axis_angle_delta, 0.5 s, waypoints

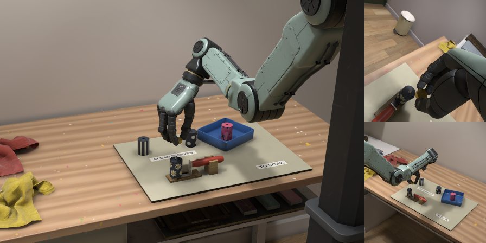R 626 80 137, 1 0 -100, -29 96 0, 17, tips 20 35 148, 31 71 150, 8 70 150, -13 51 68. Base. Camera -833 725 933, 83 -37 -42, -40 -92 2

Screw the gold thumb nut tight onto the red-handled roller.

position: -1.7 0.9 0.2; rotation: 0.01 0.08 1.00 11.5; gripper: 0.2; thumb: 0.1 1.2 -0.3; index: -0.1 -0.7 -0.2; middle: 0.0 -0.5 -0.2; ring: 0.0 0.0 0.0
base: 0.0 0.0 0.0
